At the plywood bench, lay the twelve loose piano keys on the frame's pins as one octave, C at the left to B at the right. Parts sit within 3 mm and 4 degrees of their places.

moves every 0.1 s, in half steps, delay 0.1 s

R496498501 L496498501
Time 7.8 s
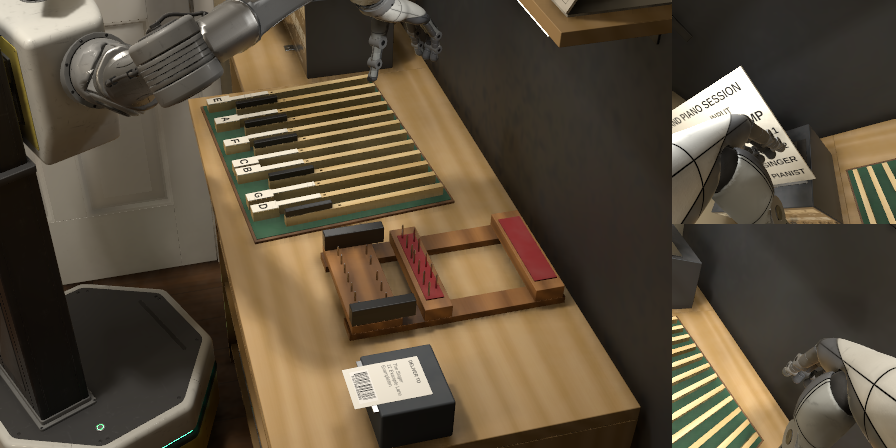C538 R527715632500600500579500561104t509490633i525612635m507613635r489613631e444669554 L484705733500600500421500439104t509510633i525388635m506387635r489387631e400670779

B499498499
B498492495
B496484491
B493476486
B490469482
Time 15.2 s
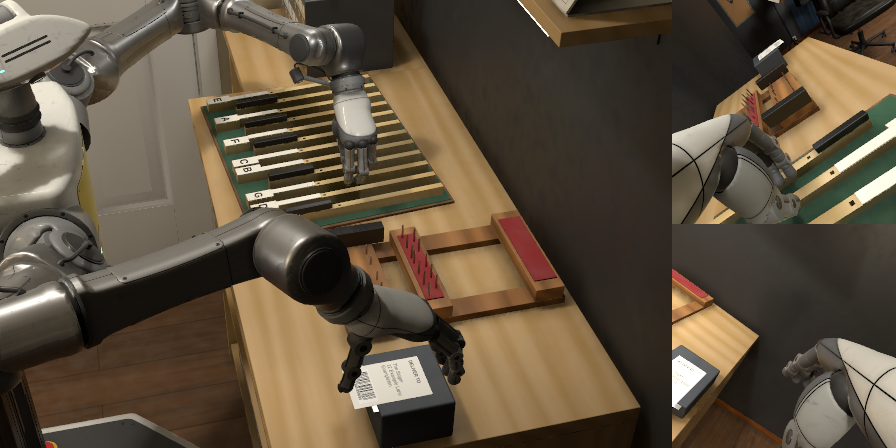C538 R515715452500600500598500521104t509490633i525612635m507613635r489613631e407670417 L506772627500600500471500596017t516466634i525433635m507433635r489457571e428719699

L500528497
L499524498
L497518500
L497510500
hold
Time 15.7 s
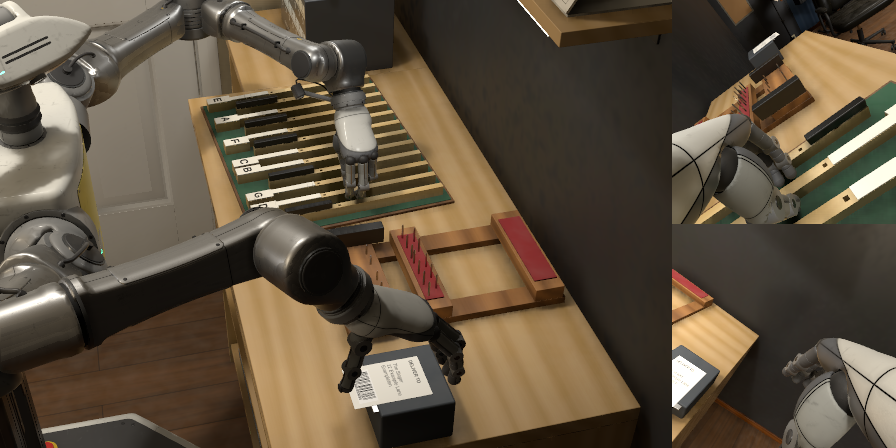C538 R515715452500600500598500521104t509490633i525612635m507613635r489613631e407670417 L506779627500600500471500596017t516466634i525433635m507434635r489457571e429722699

hold
L498500501t500497500i500501500m500500501
Lt501494500i500505500m500504501
hold
Lt501495500i500505500m500505500
Lt500498499i500501499m500501499
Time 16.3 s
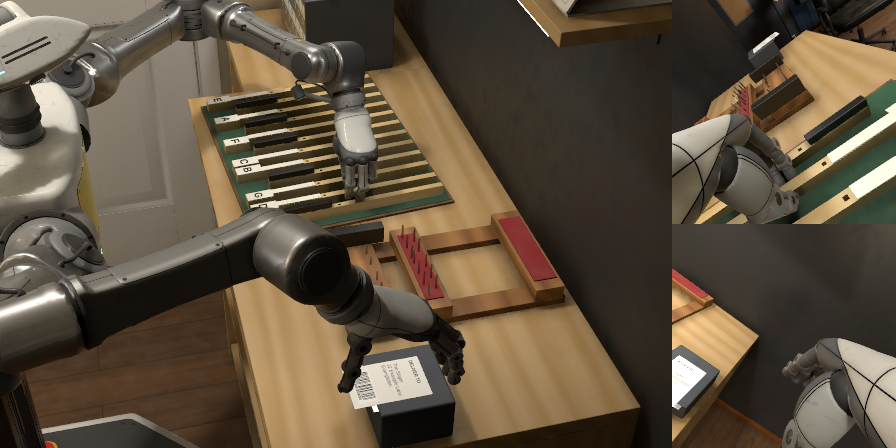C538 R515715452500600500598500521104t509490633i525612635m507613635r489613631e407670417 L506779626500600500471500596010t516463635i526437636m507436636r489457571e429722699

Lt501491497i499503499m500504498r500500499
Lt502485495i499506498m500506497r500500497
Lt502481493i499508497m500508496
L498498501t502483494r500500497
L497484500t502483494i498509497m499509496r500500497
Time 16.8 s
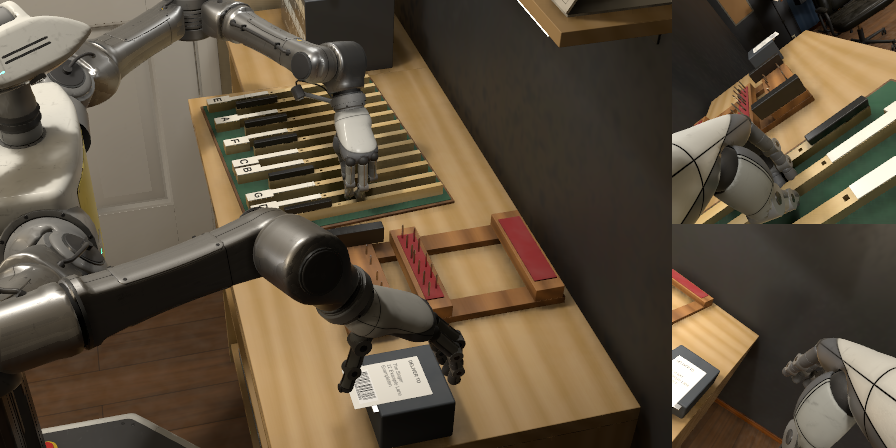C538 R515715452500600500598500521104t509490633i525612635m507613635r489613631e407670417 L506779627500600500471500596007t517461634i526437635m507437635r489457569e429722699

L497466500t501483494r500500497
L498438501t501483494r500500497
L500418497t502483494r500499497
L515418477499502498500t501483494r500499497
L532430457t501483494r500499497
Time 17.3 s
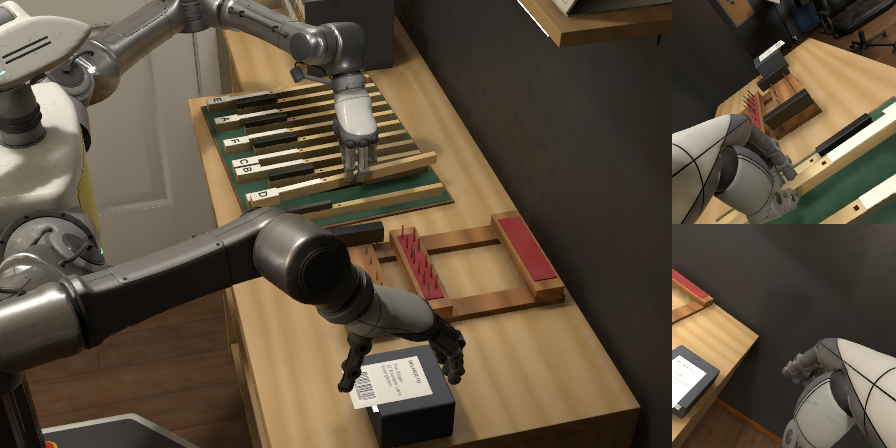C538 R515715452500600500598500521104t509490633i525612635m507613635r489613631e407670417 L507765626500600500471500596007t517461634i525437636m507437635r489456564e430715698

L551460436500504500500t501483494m500508497r500499497e572486452
L564486423500506500500t501483494e585500439
Re504500499 L566498416499506498500t501483494r500499499e583508433
L564498415497504497500t501483494r500498499e580510428
L564498415497504497500t501483494e574512423
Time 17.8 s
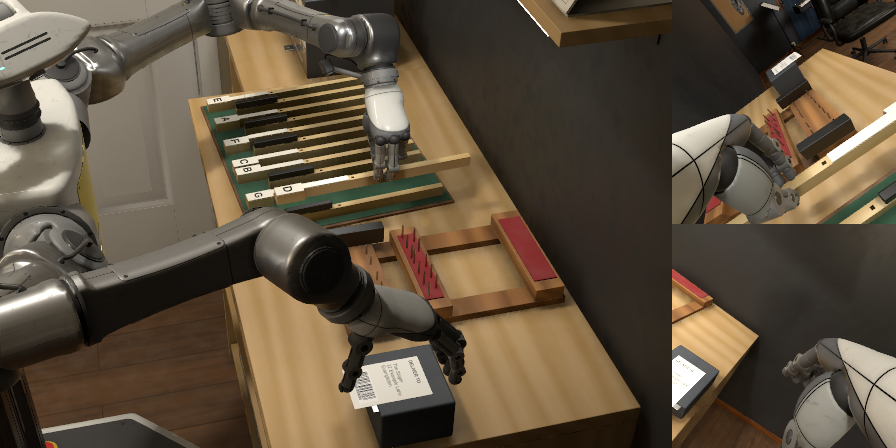C538 R515716452500600500598500521104t509490633i525612635m507613635r489613631e407669417 L523758606500600499475501597007t517461634i525437636m507437635r489454561e451715681

L564496418497504497500t501483494e570508418
L559502424497504497500t501483494e561506420
L553506432t501483494
L539510449t501483494
L524510469t501483494
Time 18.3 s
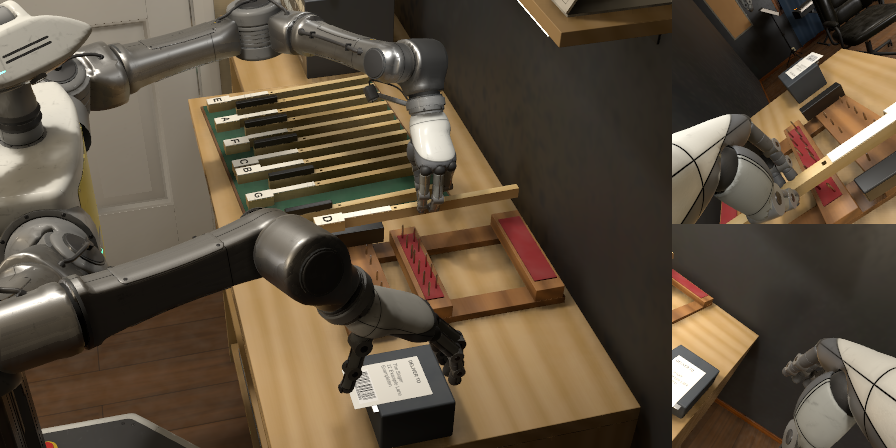C538 R515715452500600500598500521104t509490633i525612635m507613635r489613631e407669417 L539758585500600497479503598007t517461634i525437636m507437635r489453560e466716661

L510506487t501483494
Lt501483494
Lt501483494
Lt501483494
Lt501483494
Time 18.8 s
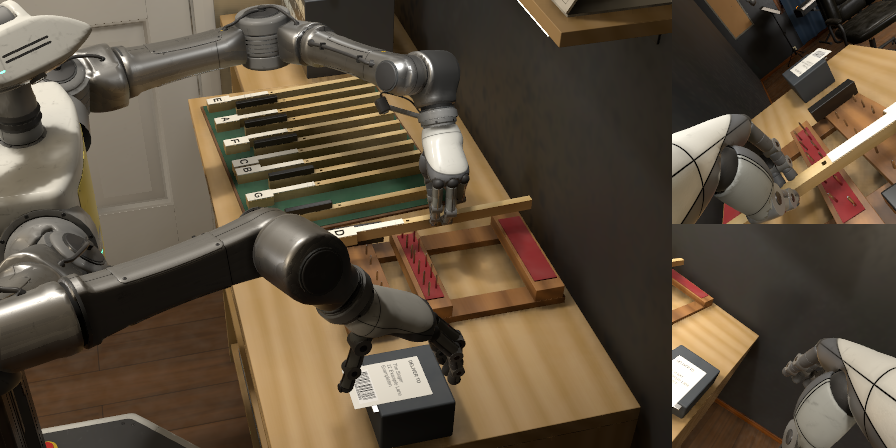C538 R515715452500600500598500521104t509490633i525612635m507613635r489613631e407669417 L542760582501600497478503598007t517461634i525437636m507437635r489453560e467717659

L497500503499502498500t501483494
Lt501483494
L497502503t501483494
L497504503t501483494
L497506503t501483494
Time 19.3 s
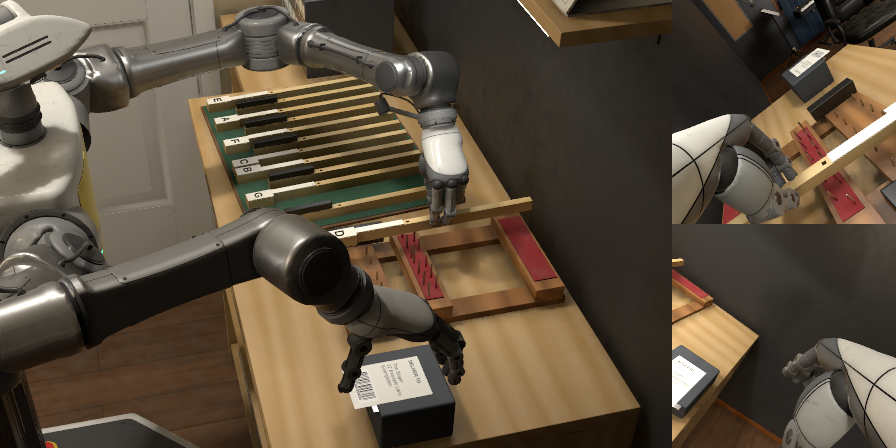C538 R515715452500600500598500521104t509490633i525612635m507613635r489613631e407669417 L542761583502600497479504598007t517461634i525437636m507437635r489453560e467718660

L498508501t501483494
L498510501t501483494
L496510501t501483494
L496508501t501483494
L497508503t501484494
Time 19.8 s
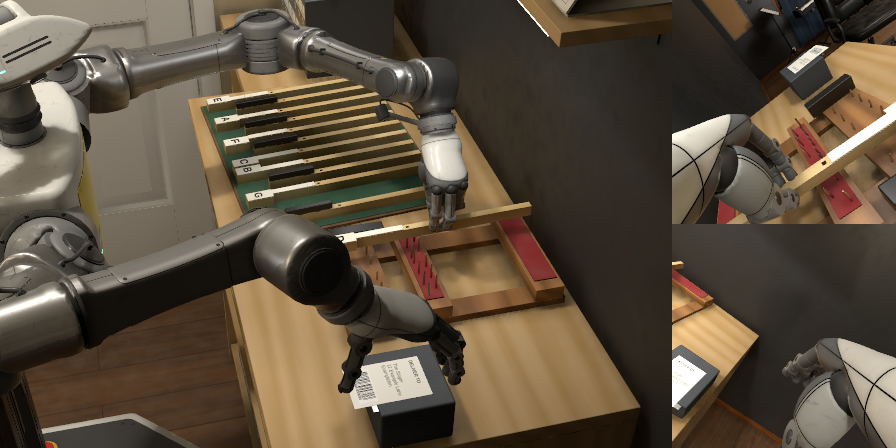C538 R515715452500600500598500521104t509490633i525612635m507613635r489613631e407669417 L542764583502600497479504598007t517461634i525437636m507437635r489453560e467719660

L498510501t501484494
L498510501t501484494
L498508501498500501500t501483494
L498508501t501483494
L498508501500500503500t501483494
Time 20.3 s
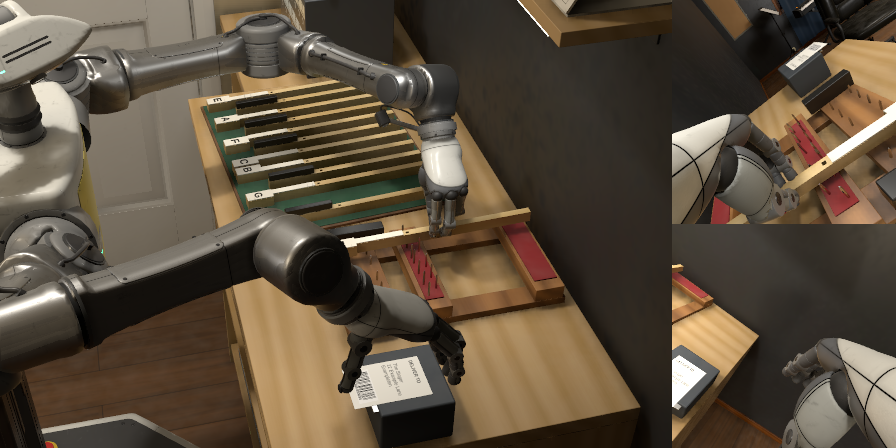C538 R515715452500600500598500521104t509490633i525612635m507613635r489613631e407669417 L542767583501600496479504598007t517461634i525437635m507437635r489453560e467722660

L497508503t501484494
L497508503t501484495
L498510501498500501500t501484495
L498508501t501484495
L498504501t501483494i499508497m499508496
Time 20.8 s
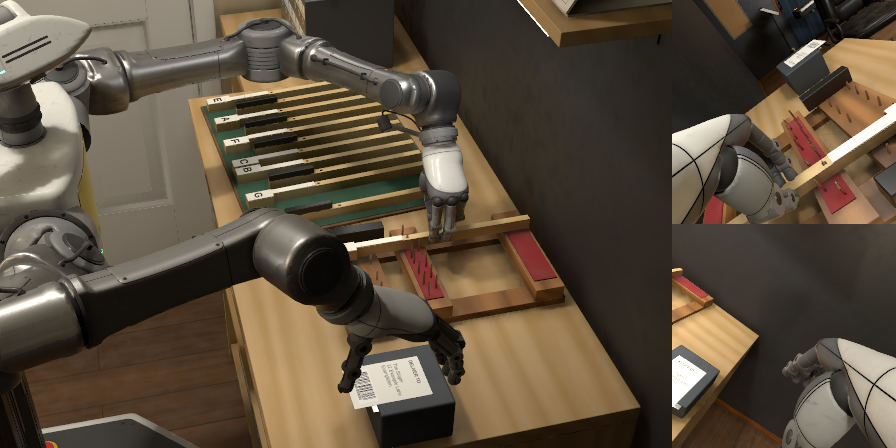C538 R515715452500600500598500521104t509490633i525612635m507613635r489613631e407669417 L542770583499600496479504598007t517461634i525437635m507438635r489453560e467723659

Lt501483494
Lt501483494
Lt501483494
L497498503t501483494
Lt501483494
Lt501483494
L497498503t501483494
Lt501483494
Lt501483494
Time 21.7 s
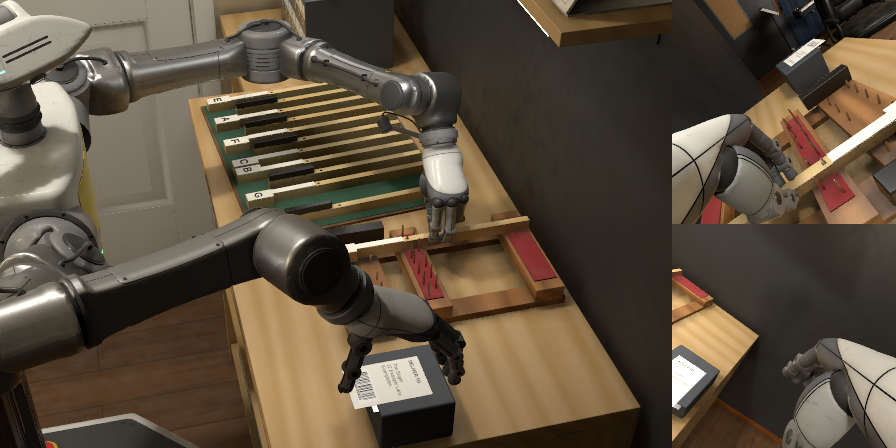C538 R515715452500600500598500521104t509490633i525612635m507613635r489613631e407669417 L542770583499600496479504598007t517461634i526437635m507438635r489453560e467724659

Lt501483494
Lt501484495
Lt500492498i499504499m500504499
Lt500501500i500499500m500500501
Lm500499500
Li500499500
Lt500500499i500499500m500499499
Lt500501500i500498500m500498500
Lt499503500i500497500m500496500
Lm500497500
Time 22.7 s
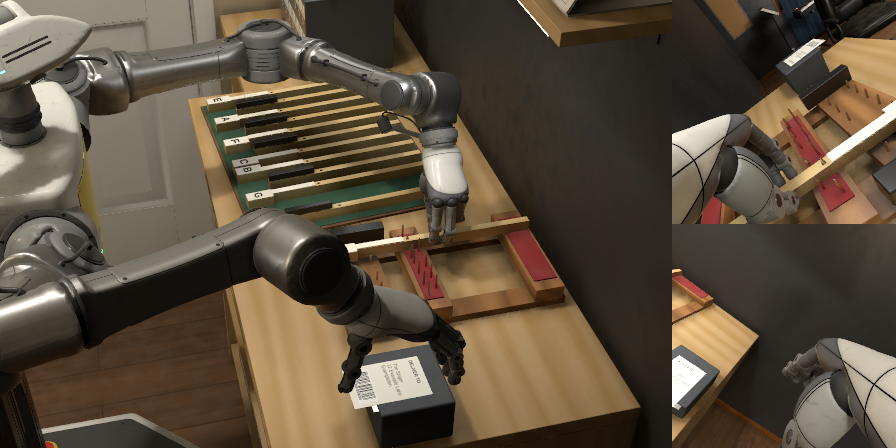C538 R515715452500600500598500521104t509490633i525612635m507613635r489613631e407669417 L542770583499600496479504598013t516464634i526435636m507435636r489453560e467724659

Lr500502504
Lr500503507
L496486501r500503508
L496470501r500501506
L489454515501498502500r500501504e498472507
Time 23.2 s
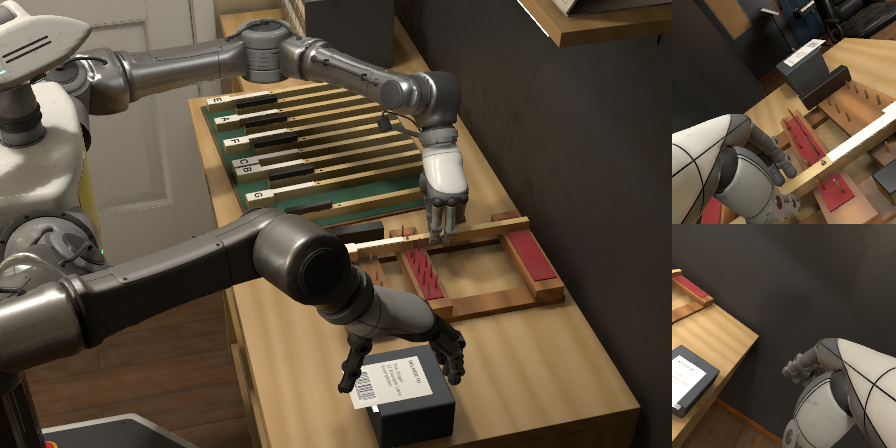C538 R515715452500600500598500521104t509490633i525612635m507613635r489613631e407669417 L542768583499600496479504598017t516466634i526433636m507432635r489456567e467722659

L479444534503494500500r500500503e484462531
L464454559504490499500e468466555
L452482582504488499500r500500501e452486574
L446500595503490500500e439494580
L443510597501492502500
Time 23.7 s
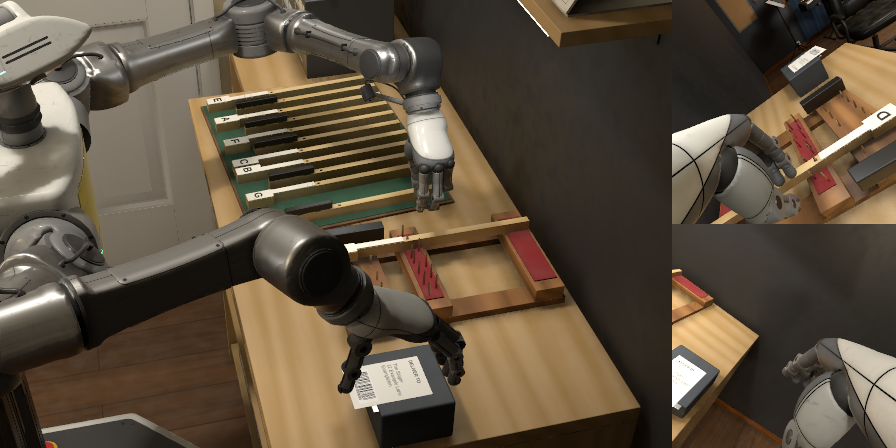C538 R515715452500600500598500521104t509490633i525612635m507613635r489613631e407669417 L533759597500600499472501596017t516466634i526432636m507432635r489456571e456715676

L442512596501496502500
L442514596
L443516594
L445518596e429498552
L443518597
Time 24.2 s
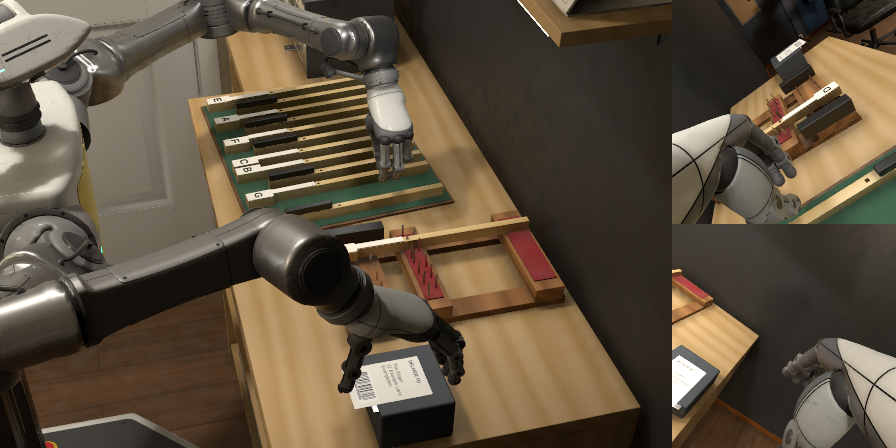C538 R515715452500600500598500521104t509490633i525612635m507613635r489613631e407669417 L518763623500600500469500595017t516466634i526432636m507432635r489457571e436716694

L443516597
L445516596
L443516594
L443516594
L445516593e436488523
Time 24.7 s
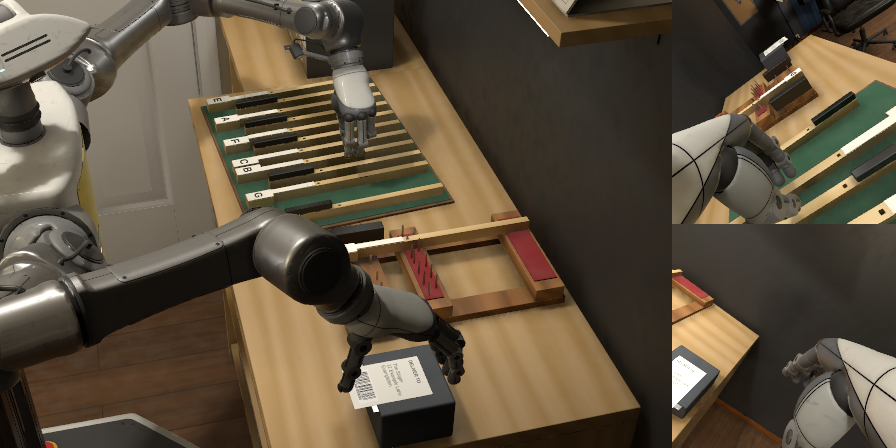C538 R515715453500600500598500521104t509490633i525612635m507613635r489613631e407669417 L503767649500600500469500595017t516466634i526432636m507432635r489457571e415715705

L455512577e450488515
L470508551e468494509
L485506528
L493502511
hold
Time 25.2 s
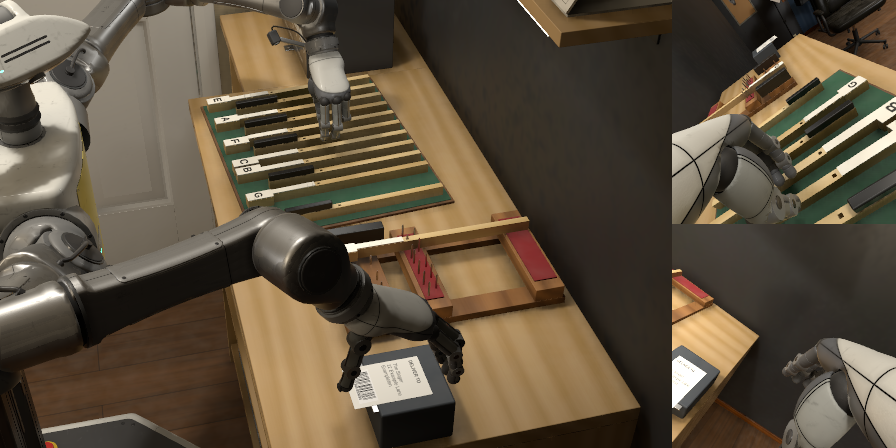C538 R515715453500600500598500521104t509490633i525612635m507613635r489613631e407670417 L495770664500600500469500595017t516466634i526432636m507432635r489457571e406713708

hold
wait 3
L499498498
L500498497
hold
hold
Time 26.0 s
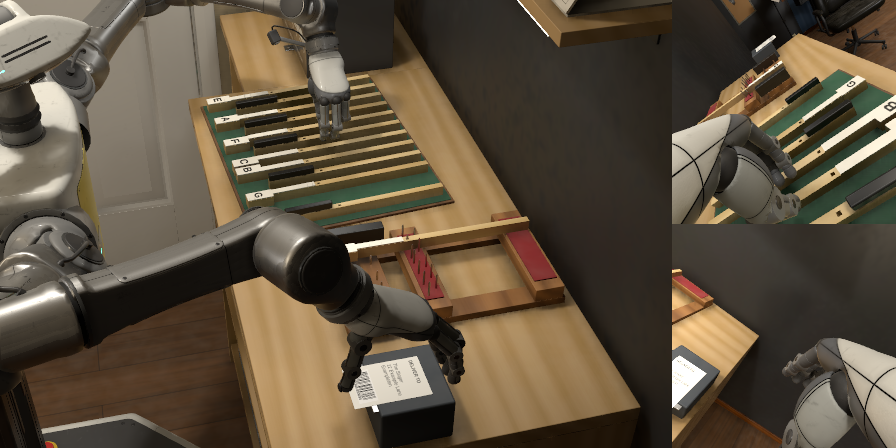C538 R515715453500600500598500521104t509490633i525612635m507613635r489613631e407670417 L495770664499600500469500595017t516466634i526432636m507432635r489457571e406713707

L497502500
L499512498
L500524497499502498500
L500528497
L499528498502502499500
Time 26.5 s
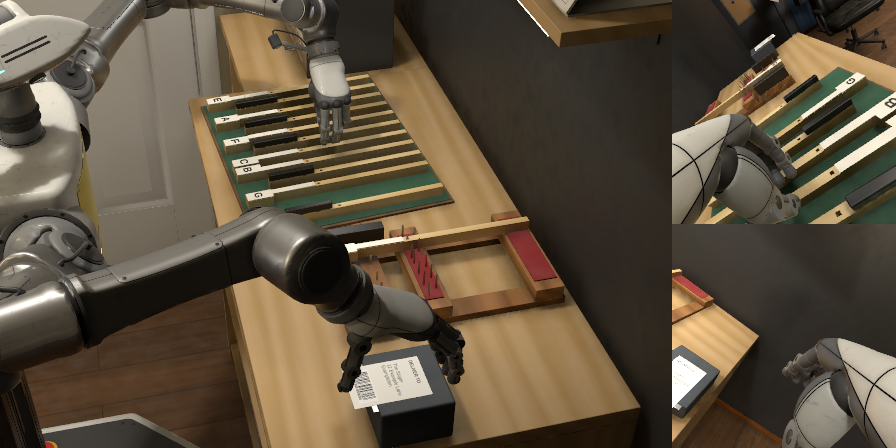C538 R515715453500600500598500521104t509490633i525612635m507613635r489613631e407670417 L495774663500600499470501595017t516466634i526432636m507432635r489457571e407715707

L499524498
L499518498
hold
L497502500
Lt500498500i500503500m500501501
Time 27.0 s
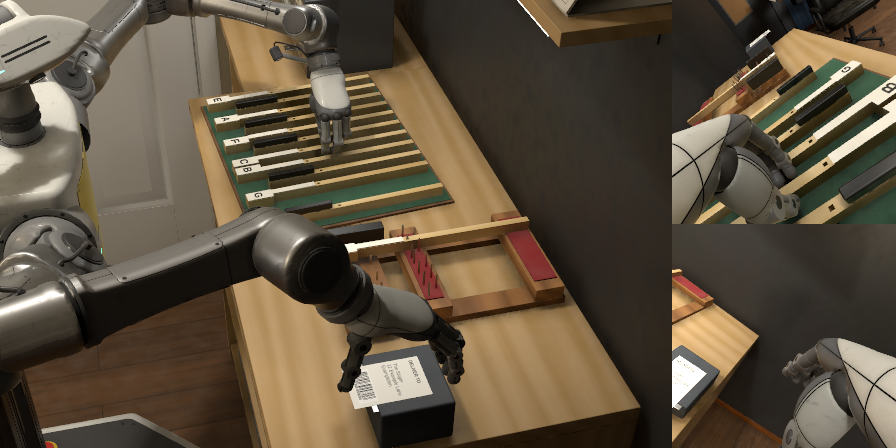C538 R515715453500600500598500521104t509490633i525612635m507613635r489613631e407670417 L495779663500600500471500596017t516466634i526432636m507434635r489457571e407717707

Lt501495500i500506500m500504501
Lt501495500i500506500
L498502501t501495500i500506500m500505500
Lt500500499i500502499m500506499
Lt501493498i499505498m500504498
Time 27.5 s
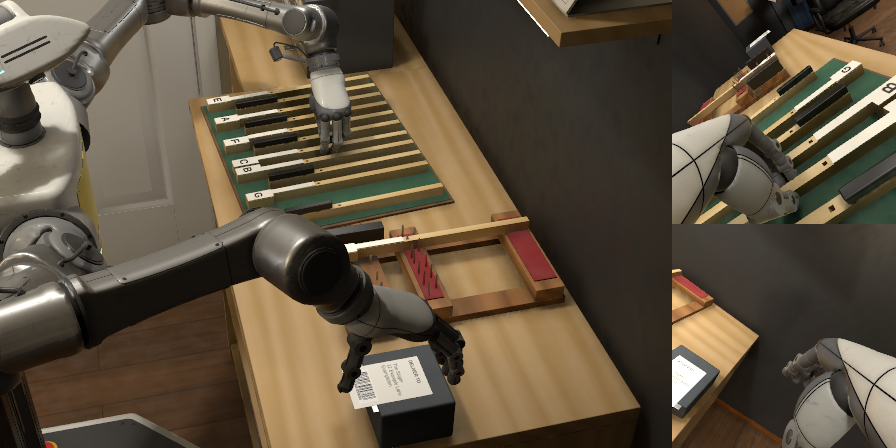C538 R515715452500600500598500521104t509490633i525612635m507613635r489613631e407670417 L496779663501600500471500596009t516464635i526438636m507438636r489457571e407717707

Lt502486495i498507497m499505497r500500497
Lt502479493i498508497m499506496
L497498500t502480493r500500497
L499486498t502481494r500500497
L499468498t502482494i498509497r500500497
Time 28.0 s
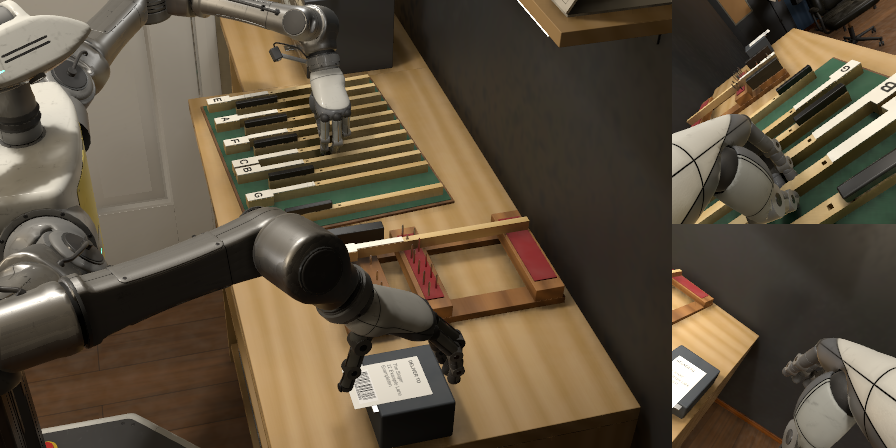C538 R515715453500600500598500521104t509490633i525612635m507613635r489613631e407670417 L495778663500600500471500596007t517462634i526438636m507438635r489457567e407717707

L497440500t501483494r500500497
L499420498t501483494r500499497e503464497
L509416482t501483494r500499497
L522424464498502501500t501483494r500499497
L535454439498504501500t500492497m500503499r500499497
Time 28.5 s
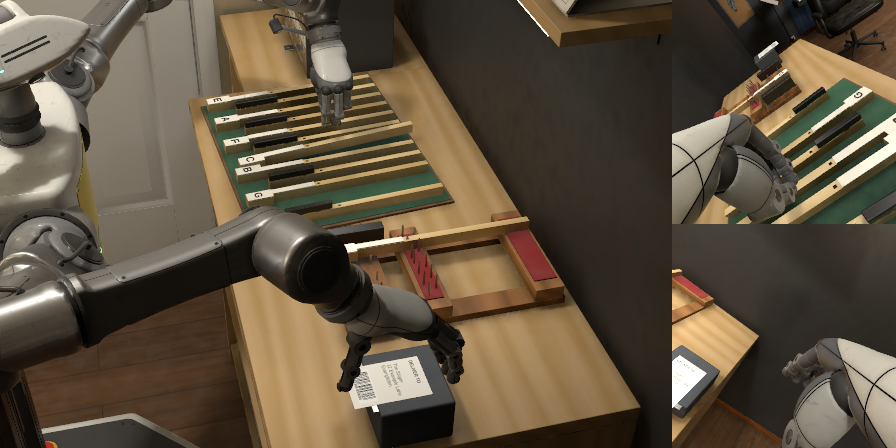C538 R515715453500600500598500521104t509490633i525612635m507613635r489613631e407670417 L498759659500600500471500596000t518453631i525443634m506444632r489455563e410710706

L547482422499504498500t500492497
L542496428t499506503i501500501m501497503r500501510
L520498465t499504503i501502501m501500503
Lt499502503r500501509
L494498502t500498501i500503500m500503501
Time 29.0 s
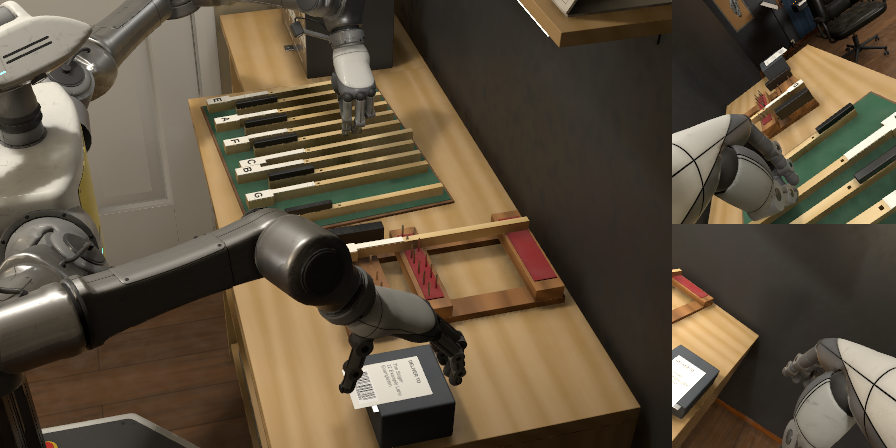C538 R515715452500600500598500521104t509490633i525612635m507613635r489613631e407670417 L506757646501600500473501596000t517457635i526444636m507443635r489456571e421712702

L495500504500500500500t500499500i500499500m499499500
L495508509t500503499i500496500m500495500
L490516522500498500500t499508500i500490501m500491500
L478530542t498510500i500490500m500490500
L470540554500496500500
